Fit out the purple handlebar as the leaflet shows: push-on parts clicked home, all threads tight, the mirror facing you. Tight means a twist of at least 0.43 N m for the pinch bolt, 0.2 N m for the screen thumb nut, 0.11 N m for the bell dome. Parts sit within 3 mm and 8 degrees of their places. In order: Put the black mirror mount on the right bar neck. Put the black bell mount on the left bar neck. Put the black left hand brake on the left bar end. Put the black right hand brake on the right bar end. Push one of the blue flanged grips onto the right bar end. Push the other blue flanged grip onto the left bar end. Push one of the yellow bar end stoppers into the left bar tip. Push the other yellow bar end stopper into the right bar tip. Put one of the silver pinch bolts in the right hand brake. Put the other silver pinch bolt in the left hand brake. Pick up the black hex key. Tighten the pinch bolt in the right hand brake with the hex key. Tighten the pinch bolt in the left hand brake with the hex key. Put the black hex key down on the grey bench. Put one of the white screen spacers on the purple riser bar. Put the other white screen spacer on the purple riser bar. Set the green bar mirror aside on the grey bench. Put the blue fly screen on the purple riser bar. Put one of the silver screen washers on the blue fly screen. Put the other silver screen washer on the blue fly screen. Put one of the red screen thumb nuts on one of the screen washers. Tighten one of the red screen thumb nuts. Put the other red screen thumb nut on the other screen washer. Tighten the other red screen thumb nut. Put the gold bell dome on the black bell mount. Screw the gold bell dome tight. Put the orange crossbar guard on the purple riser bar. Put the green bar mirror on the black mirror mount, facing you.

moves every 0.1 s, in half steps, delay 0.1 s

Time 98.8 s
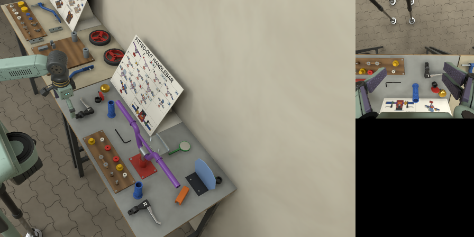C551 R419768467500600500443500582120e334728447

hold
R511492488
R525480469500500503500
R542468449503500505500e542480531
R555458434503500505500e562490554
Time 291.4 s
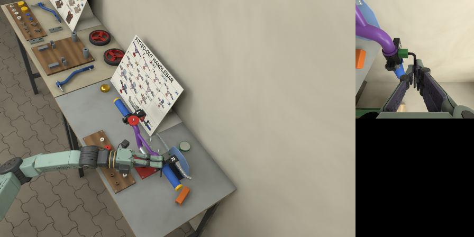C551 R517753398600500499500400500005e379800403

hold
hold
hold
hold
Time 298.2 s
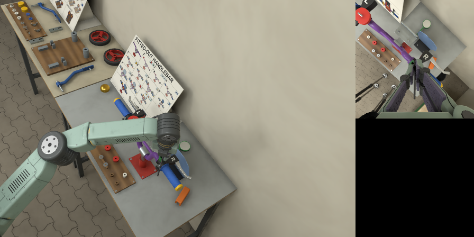C551 R524745405504597524598501479004e439721387

B517500500
hold
hold
hold
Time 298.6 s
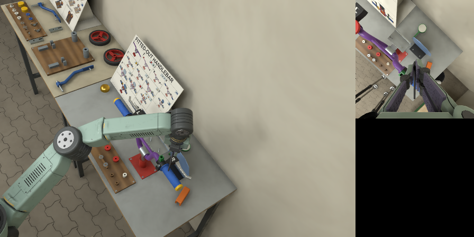C551 R531746410503597524598502479004e446721391

hold
hold
hold
R494488495495478496500
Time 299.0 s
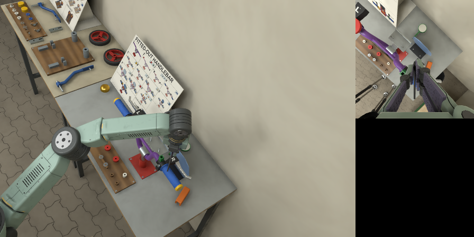C551 R531745410503597524598502479004e446721391

R488480489489454491500
R482482481486436488500
R477494480484426488500
R479502479484420491500
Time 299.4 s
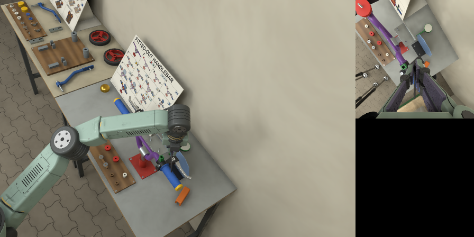C551 R529743408503598520600497502004e445720391

R479502479483416493500
R479500479483418495500
R477502480484420497500
R480510483487432499500
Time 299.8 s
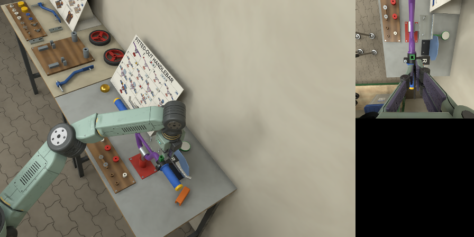C551 R524743403501600508577494564004e442720393

R486514485490450499500
R492512491494470500500
R495508496496484502500
R498504499499492502500
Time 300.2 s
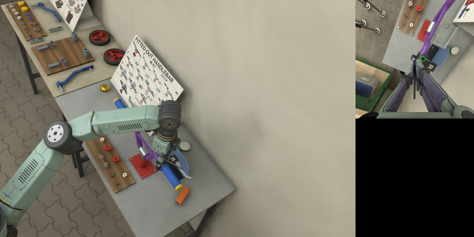C551 R521745400500600501547499588004e439721396

hold
hold
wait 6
R498498499
hold
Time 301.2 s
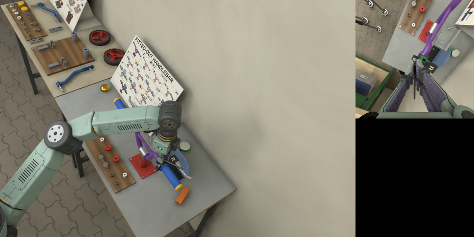C551 R521745400499600500543500590004e439721396

hold
hold
R497512500498496499500
R494522500498492499500
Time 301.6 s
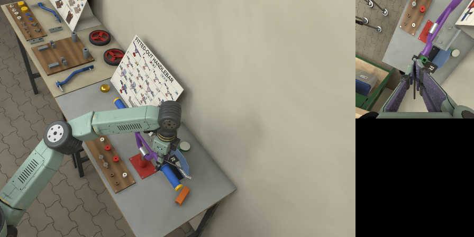C551 R520745399500600500543500590004e438721396

R496522502498492499500
R500516500498494499500
R501512498
R500508500
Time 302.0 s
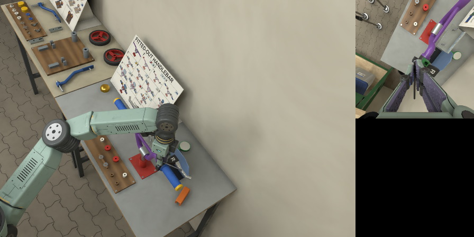C551 R520750399500600499538500592004e436723399

R500506500500506500500
R500504500500512500500
R500504500500516500500
R500506500500516500500
